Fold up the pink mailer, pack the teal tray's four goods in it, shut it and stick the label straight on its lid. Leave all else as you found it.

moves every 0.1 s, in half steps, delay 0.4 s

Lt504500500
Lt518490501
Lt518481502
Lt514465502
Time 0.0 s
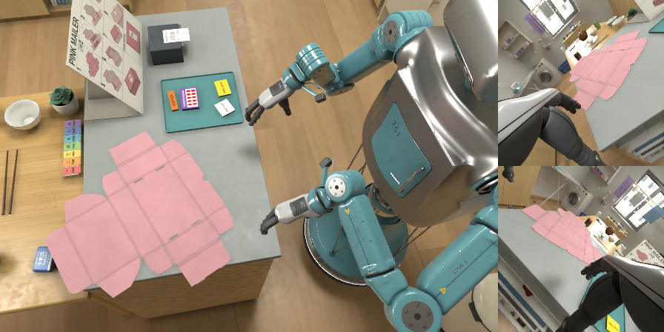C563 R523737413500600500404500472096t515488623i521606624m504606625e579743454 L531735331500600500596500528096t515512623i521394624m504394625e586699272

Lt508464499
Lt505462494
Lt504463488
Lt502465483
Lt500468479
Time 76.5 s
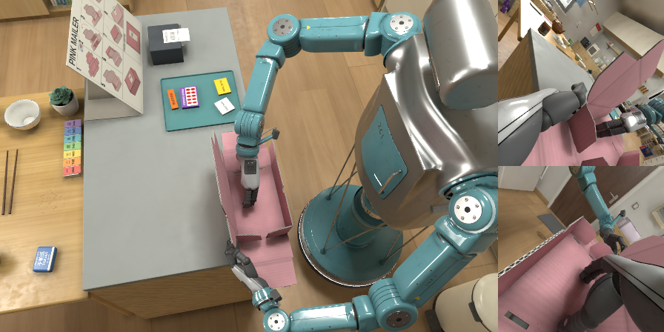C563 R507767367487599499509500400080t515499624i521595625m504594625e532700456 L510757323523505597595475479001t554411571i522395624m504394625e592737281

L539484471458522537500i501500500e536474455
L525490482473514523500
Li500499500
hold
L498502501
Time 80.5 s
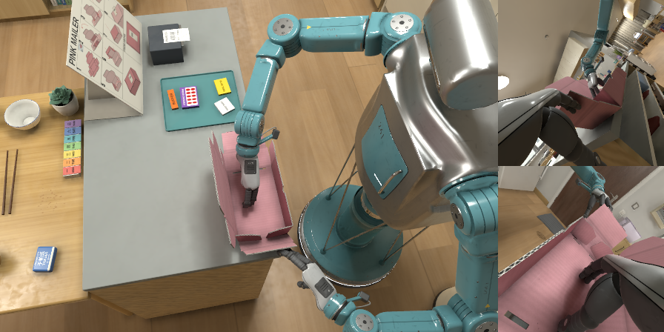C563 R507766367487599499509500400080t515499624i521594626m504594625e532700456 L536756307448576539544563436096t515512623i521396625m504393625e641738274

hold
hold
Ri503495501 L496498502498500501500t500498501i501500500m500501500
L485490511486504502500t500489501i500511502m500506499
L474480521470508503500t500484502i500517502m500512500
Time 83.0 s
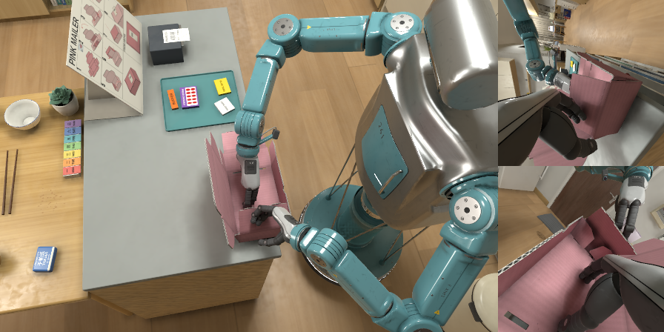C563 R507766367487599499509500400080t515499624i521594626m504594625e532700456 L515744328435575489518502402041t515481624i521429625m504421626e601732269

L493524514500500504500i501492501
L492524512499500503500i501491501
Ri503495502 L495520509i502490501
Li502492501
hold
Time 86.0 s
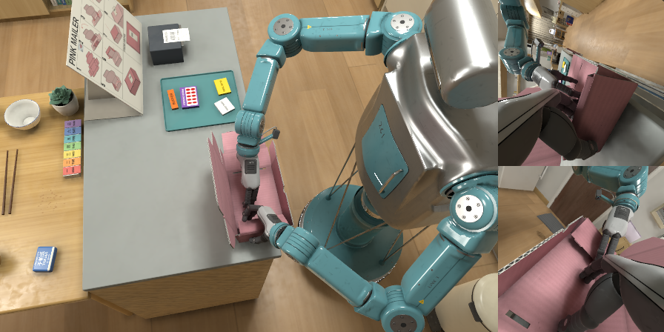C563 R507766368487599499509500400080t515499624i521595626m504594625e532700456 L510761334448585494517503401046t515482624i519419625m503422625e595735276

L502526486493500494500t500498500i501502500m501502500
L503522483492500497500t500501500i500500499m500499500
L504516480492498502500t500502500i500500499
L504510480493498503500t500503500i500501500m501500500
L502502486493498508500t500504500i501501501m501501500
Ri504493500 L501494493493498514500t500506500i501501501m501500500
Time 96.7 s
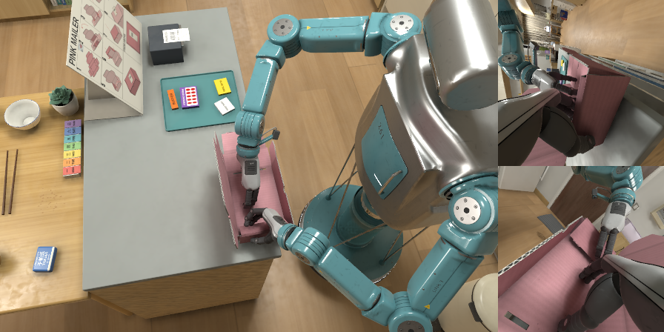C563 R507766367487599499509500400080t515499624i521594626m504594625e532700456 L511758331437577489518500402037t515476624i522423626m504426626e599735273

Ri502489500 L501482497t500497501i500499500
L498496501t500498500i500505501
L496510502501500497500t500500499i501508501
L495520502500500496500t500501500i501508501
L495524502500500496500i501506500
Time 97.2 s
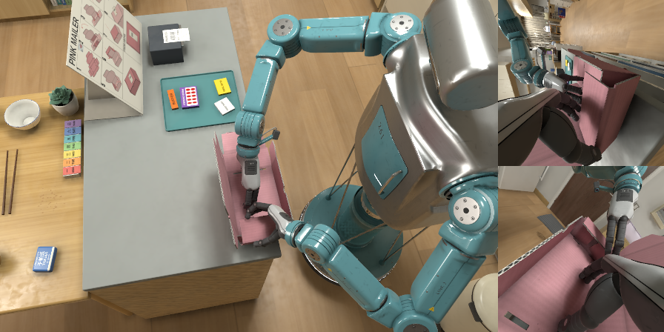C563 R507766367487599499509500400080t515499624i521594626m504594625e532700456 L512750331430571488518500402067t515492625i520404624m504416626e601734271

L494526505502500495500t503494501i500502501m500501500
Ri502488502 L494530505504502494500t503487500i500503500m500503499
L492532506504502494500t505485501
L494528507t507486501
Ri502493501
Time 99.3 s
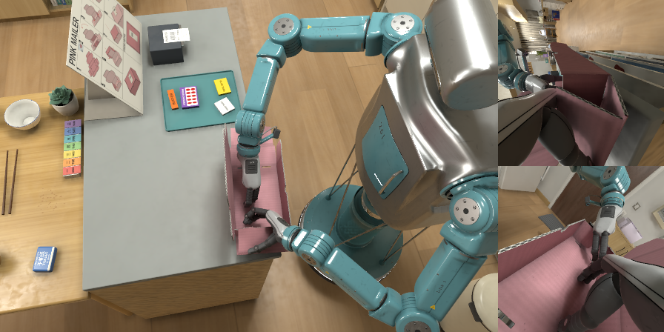C563 R508766368487599500510501400076t515499624i521585626m504594625e532700456 L510762331426566487515497401072t501505622i521417625m504419625e604737273

Ri501516497 L495504498508500464500t505489500i500502500m500503499
Ri501517497 L490494498508500455500t504490500i501504500m500505499
L491490500508500455500t503490500i501506500
Ri501518496 L495492498504502470500t502491499i500507500m500505500
Lt502491499i500508500m500506500
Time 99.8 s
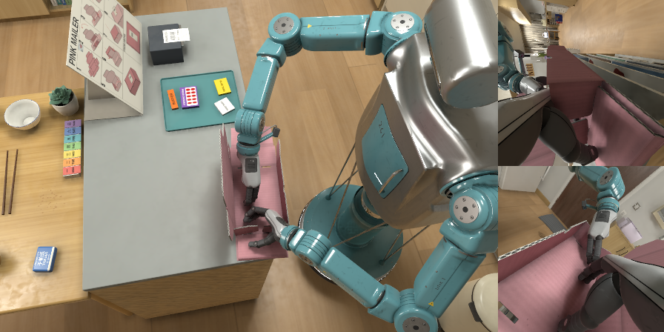C563 R508766369488599500510501400078t515499624i521589626m504594625e532700457 L510766334430571491513500401055t512488624i520416625m504419626e604738274

Ri501505498 L500502500501500497500t501491498i500508499
Ri499492502m501503502 L498502501t500507501i501500500m500499501
Rt501502500i499488503m501504502 Lt500511502
Ri499489502m501504502 Lt500512502
R497502499500500500500i499488502m501505502 L497502499t501508501i500499500m500499500
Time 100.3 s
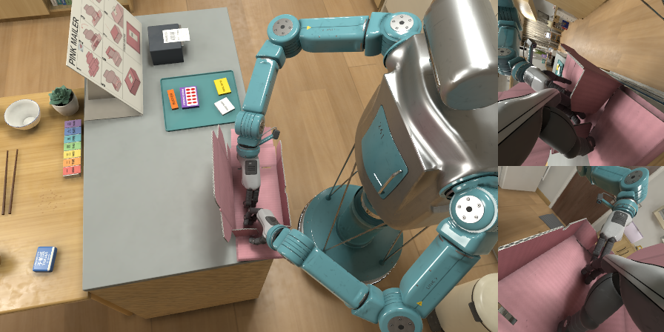C563 R508767367487599500510502400087t515498624i522607622m503592624e532700456 L510765333451587493512500401033t515474623i521426625m504427625e593733275

Ri499487502m501506502 Lt501506500
Ri500490502m501505501 Lt501504500
R501504502m500501500
Lt501500500
Rt500499500m500498499
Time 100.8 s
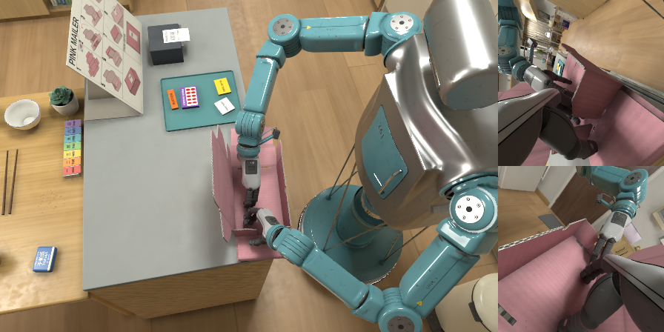C563 R507767367487599499510500400081t515500624i521596625m504595626e532700456 L510765333451587494513500401043t515483625i521425625m504425626e593733275

R501516506506500499500 Lt501498500
R501528513513500499500
R502532514514500498500i500496501 Lt501497500
hold
Lt500497500
Ri502493501
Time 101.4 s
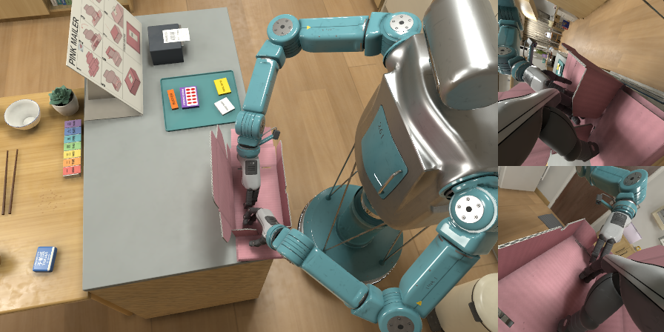C563 R507766367487599499510501400080t515499624i521593626m505595625e532700456 L510764333451587494513500401045t515485625i521425625m504425626e593733275

Li500501500m500502500
Lt500494500i500505500m500505500
Ri503492501 L498502496499500503500m500505500
L498504495i500505500m500505500
L498504495t500495500i500505500m500505500
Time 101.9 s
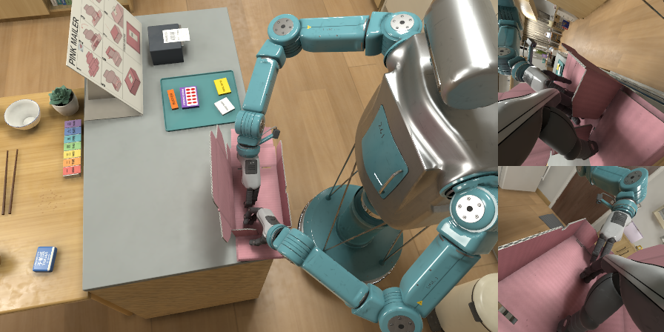C563 R508766368487599500510501400082t515499624i520596625m505595625e532700456 L510764333451587494513500401043t515483625i521425625m504425626e593733275

R502532510i503491502 L499504494t500495500i500504500m500505500
L499504494498500501500t500495500i500505500m500506500
L499504494t501495500i500505500m500506500
L498506496499500503500t501495500i500505500m500506500
Ri502490501 L498506495t501495500i500505500m500506500
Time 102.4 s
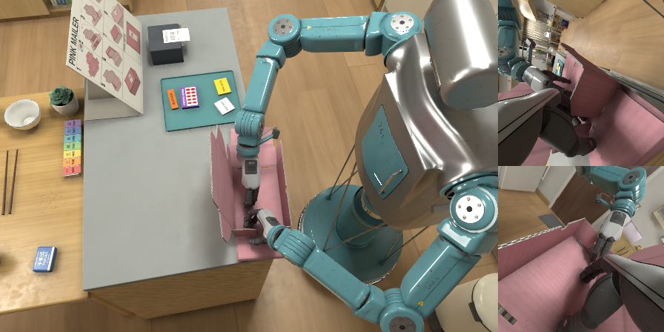C563 R507766367487599500509501400082t515499624i520596625m505595625e532700456 L510765333449586493513500401030t515477625i521431625m504432626e593733274

L499504494t501495500i500505500m500506500
L499502494505500502500t501494500i500505500m500506500
L498500496511500504500t501495500i500505500m500506500
Ri502490501 L498498496515500504500t501494500i500505500m500505500
Ri502489502 L498496496517500503500i500505500m500502500
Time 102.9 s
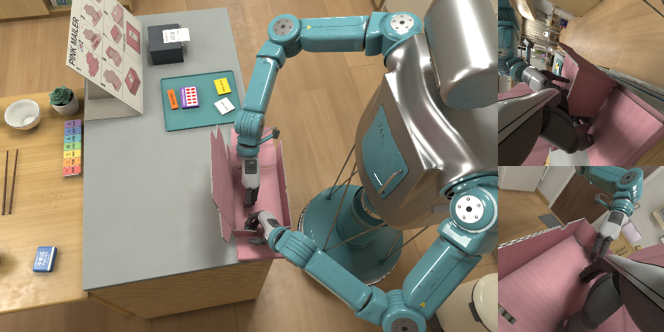C563 R507766368487599500509501400082t515499624i521596625m505595625e532700456 L510765331448585492513499401015t514470625i521438625m504441626e595733274

L498496496517500503500t501499500i500505500m500501499
L498496496517500503500t501489496i499506497m501507496
L498498496512500503500t503476490i498513493m501512494
Lt505464481i498519488m501516491
L499500498502500499500m501517491
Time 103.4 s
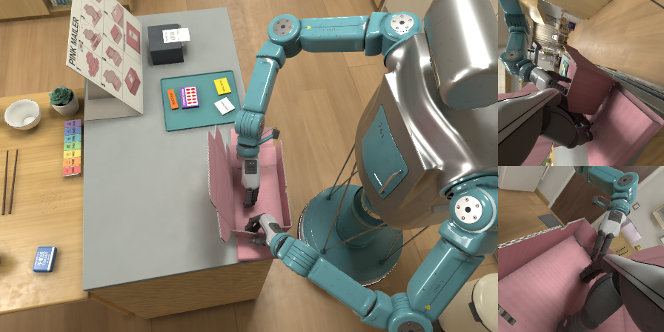C563 R507766367487599499509501400081t515499624i521595625m505595625e532700456 L511764331446584500513509401003t515464625i521446626m504446627e598733272

Ri503488501
hold
Lt506468483i498517491m502516491
Ri502488501 L500504500492498506500t506475488i499513494m502514493
L501510502481498515500t505480492i499509496m502512494
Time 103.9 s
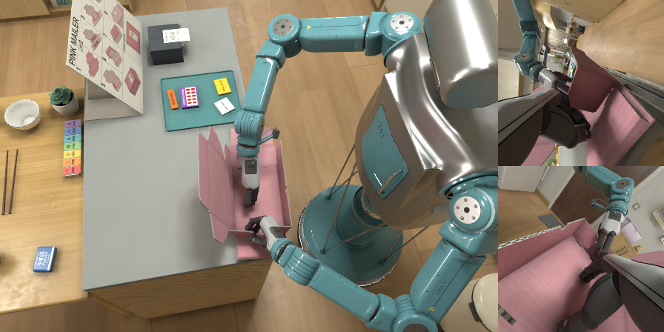C563 R507766367488599499509501400081t515499624i521595626m505595625e532700456 L510764330444582508512518402000t514461624i521450624m504446626e600734271

L503514503474496521500t504484494i498507497m501511495
L501514502473496523500t505487496i497504498m502511495
R503532512 L501516502480498524500t505489496i498504498m501510495
L500518500489498525500t505490497i499503499
L499520498495498518500i500502499m501510495
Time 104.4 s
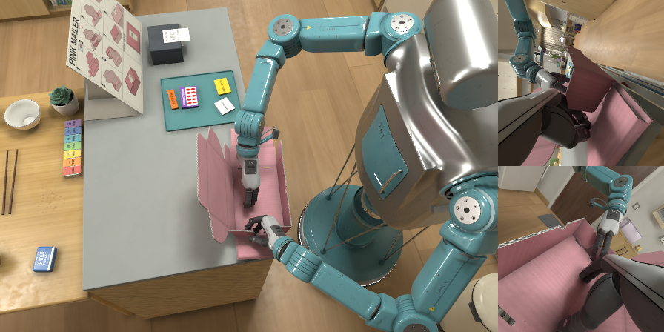C563 R507766367487599499509501400081t515499624i521595625m505595625e532700456 L511764331440580503512512401000t513460623i523452623m502445627e601734271

Ri502487501 L499522498t505491497
L498526496i500501499
L498530495t503490497i500501500m501507497
Ri502486502 L499530494i500501500
hold
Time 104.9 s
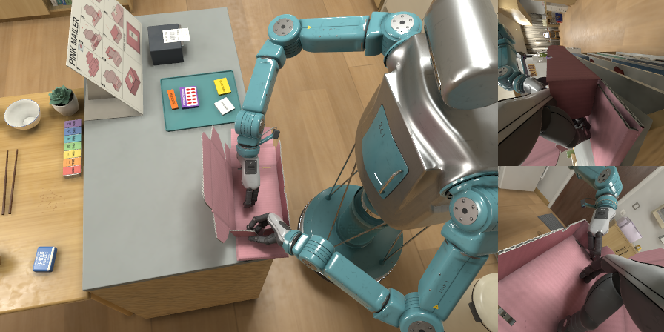C563 R507766367487599500509501400081t515499624i521595625m505595625e532700456 L511765331425565490513500401000t513461624i520451624m504446626e607738273

L499530494m501506497
hold
hold
Ri502485501 L499520494498504501500t502494498m500504498
L500510491498508501500t500499500m500501500
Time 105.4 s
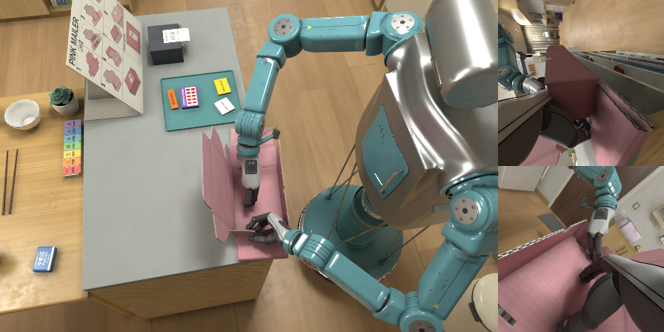C563 R507766367487599500509501400081t515499624i521595625m505595625e532700456 L511765331425565490513501401000t513462624i520452623m503447626e607738273

L500500491499510503500t500501500i500499500m500499500
L498492492502510504500t500501500m500499500
L496490495t500502500i500498500m500498500
L497496497501502502500t500502500i500498500m500498500
Lt501504500i500496500m500496500
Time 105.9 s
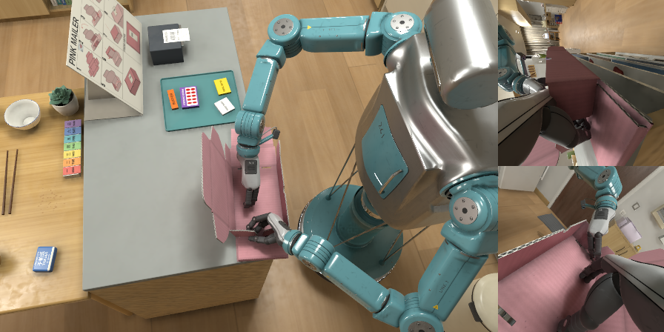C563 R507766367487599499509500400081t515499624i521595625m505595625e532700456 L511765331425566491511500401000t513462624i520451623m503446626e607737272

Lt501502500
L498502501i500496501m500495499
Lt501500500i500495501m500497499
Lt501506500i501488502m501494499
Lt501512500i501484501m501489499
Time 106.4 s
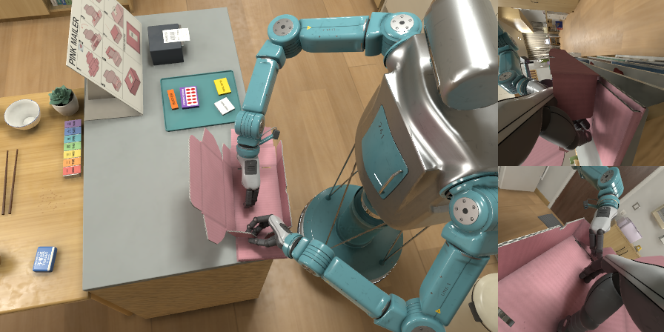C563 R507766367487599499509501400081t515499624i521594625m505595625e532700456 L511764330424565495507500400004t513465624i520448623m503443627e606734269

Lt501516500i501481501m501485500
Lt501518500i500482500m500483500
Lt500518500i500482500m500482500
Lt500519500i500482500m500482500
Lt500519500i500482500m500482500
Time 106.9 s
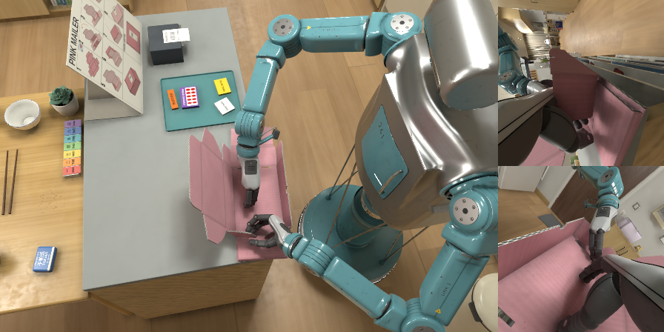C563 R507766367487599500509501400081t515499624i521594625m505595625e532700456 L511764330424564495507500400021t515471624i521436625m504435625e606734269

Lt500517499i500483499m500482500
Lt500513498i500488499m500487500
hold
hold
hold
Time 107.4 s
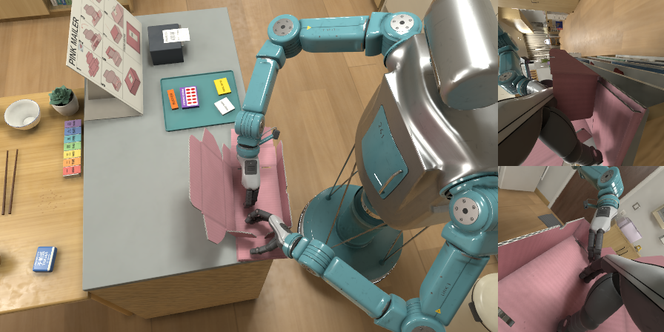C563 R507766367487599500509501400081t515499624i521594625m505595625e532700456 L511764330424564495507500400077t515499625i521406626m504407626e606734269

hold
hold
Ri502487502
hold
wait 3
Ri502487501
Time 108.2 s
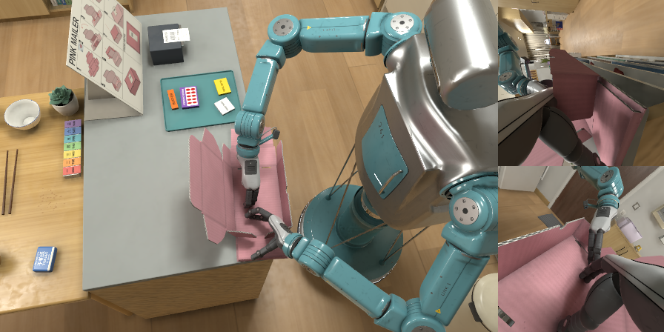C563 R507766367487599500509501400081t515499624i521594625m505595625e532700456 L511764330424564495507500400096t515512623i522395624m504394626e606734269

hold
hold
hold
Ri502487500
hold
hold
hold
hold
hold
Ri502486502
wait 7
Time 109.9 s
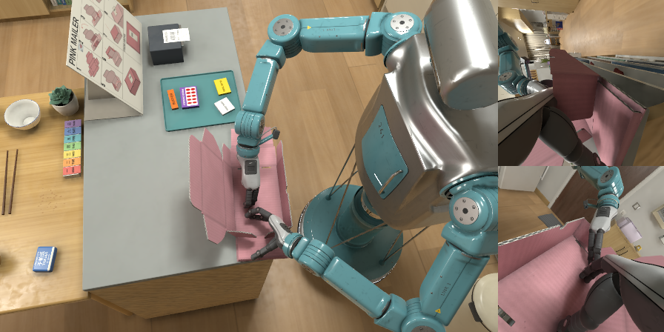C563 R507766367487599499509501400081t515499624i521594626m505595625e532700456 L511764330424564495507500400096t515512623i522395624m504394626e606734269

hold
hold
hold
hold
hold
hold
hold
hold
hold
hold
hold
Ri502485502
hold
hold
Ri502486501
hold
hold
hold
hold
hold
hold
hold
hold
Ri502487500
hold
hold
hold
hold
hold
Ri502486502
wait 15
Ri502485502
hold
hold
hold
Ri502486501
hold
hold
hold
hold
Ri502486500
hold
Ri502487500
hold
hold
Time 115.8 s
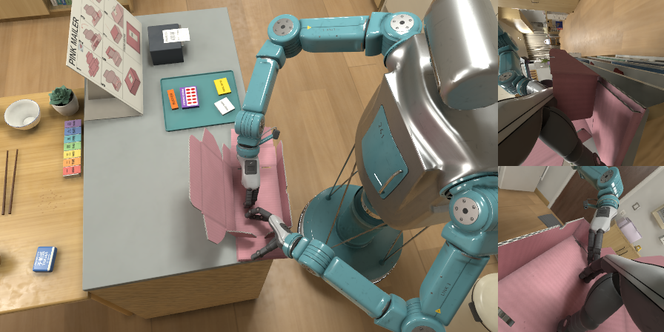C563 R507766367487599499509501400081t515499624i521594626m505595625e532700456 L511764330424564495507500400096t515512623i522395624m504394626e606734269

hold
Ri502486502
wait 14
Ri501485502
hold
hold
hold
Ri502486501
hold
hold
hold
hold
hold
hold
Ri502487500
hold
hold
hold
hold
hold
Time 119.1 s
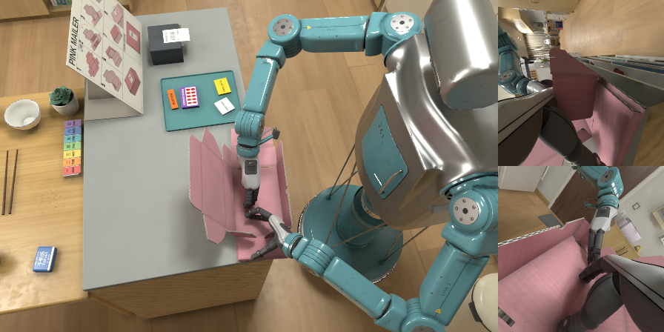C563 R507766367487599499509501400081t515499624i521594625m505595625e532700456 L511764330424564495507500400096t515512623i522395624m504394626e606734269

hold
Ri502486502
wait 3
L497462499502494479500t500492502i500506501m500502500
L499424498506486460500t500486502i500512501m500508500
L503416497510472454500t500484502i500514501m500511500
L505432496512460455500t500488500i500512500m500511500
L504446494513454457500t500493500i500504500m500511500
L503458492515454460500t500498500i500504500m500505500
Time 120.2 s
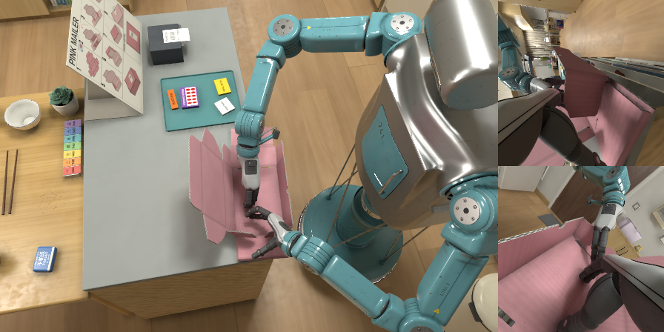C563 R507766367487599500509501400081t515499624i521594625m505595625e532700456 L511761330427569494509500400096t515511623i522396625m504394626e604733269

L502474490519452465500t500498500m500505500
L500488487524450471500t500497500m500500499
L499496483528448474500t501485499i499508500m500504499
L499500483528448474500t500501500i499500500m500501500
L497502484528448474500t500489499i500508500m500507500
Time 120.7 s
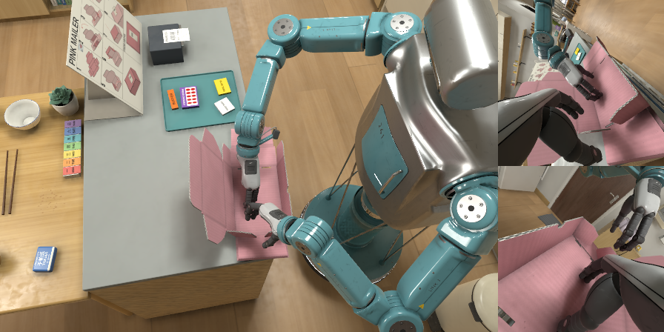C563 R507766367487599499509501400081t515499624i521594625m505595625e532700456 L514744328467593485546502411067t515494625i521412626m504410626e590729272

L497506484528450474500t500507500i500497500m500501501
L499512483529450476500e512520517
L501518482528448480500t500508500m500498500
L500528487533448485500
L499540489535450490500
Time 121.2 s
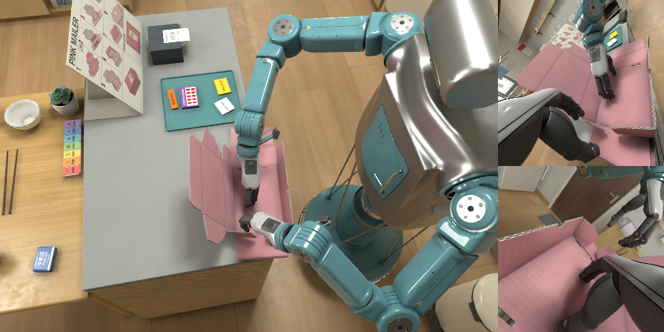C563 R507766367487599499509501400081t515499624i521594625m505595625e532700456 L516743324496600501583504444053t515485625i521418626m504415625e589731275

L500554496534450493500
L502562504530452497500
L499542518517470499500
L496518530506490499500
L494504536
